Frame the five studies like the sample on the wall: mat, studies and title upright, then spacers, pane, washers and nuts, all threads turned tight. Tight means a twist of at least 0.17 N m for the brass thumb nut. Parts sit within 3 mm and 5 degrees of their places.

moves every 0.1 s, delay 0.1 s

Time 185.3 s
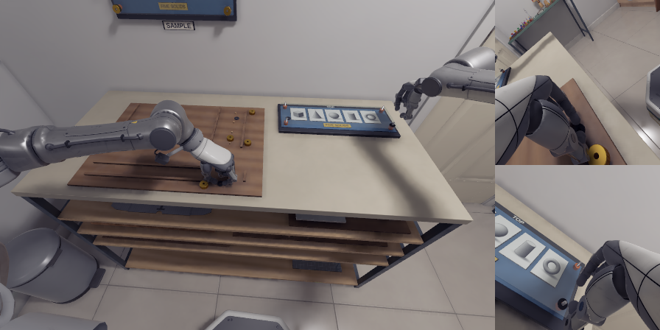C548 R631608408500600500507500600014t516529622i518572624m507547580r489544571e631538295 L479626345499600500401499513004t517464622i519435624m507452578r489457570e376568313

Lm500500497r500500497
R498499499t500499500i500502500 L499499499m500500497r500500497
R492499500500498500500t500498500 L499493499m500500497r500500497
R483498501500496500500 L499483499m500500497r500499497
R469498502501493500500e493498509 L498467500500498500500
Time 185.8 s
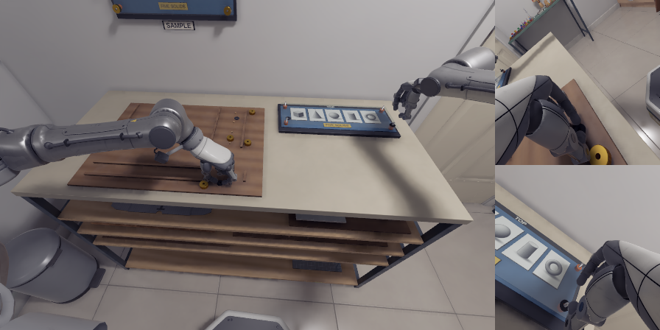C548 R629608408499600500506500600016t516528622i518573624m507547580r489544571e631538295 L479624345499600500401499513004t517464622i519436624m507452573r489457565e376567313

R457498503501490500500 L497456502500494500500m500500497r500499498
R449498504500488500500 L495463505500488500500
R447499505500488500500 L494477507500484500500r500499498
R447500505500488500500e484501516 L493488509500482500500
R447499505500488500500 L493494508500481500500
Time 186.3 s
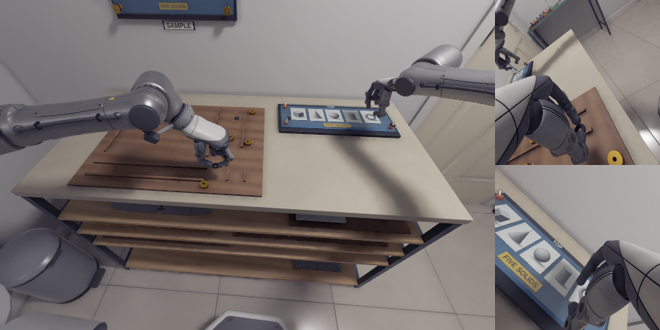C548 R605608411500600500486500599016t516528622i518574624m507547580r489544571e627537300 L477608348499600500400499494004t517464622i519436624m507452570r489455562e373558311

R447498505500487500500 L493497508500481499500
R447499504500487500500 L493498508500481499500
R447499504500488500500e477502519 L493498508501481500500
R447499504500488500500 L493498509501481501500
R448498505500488501500 L493498508500481500500
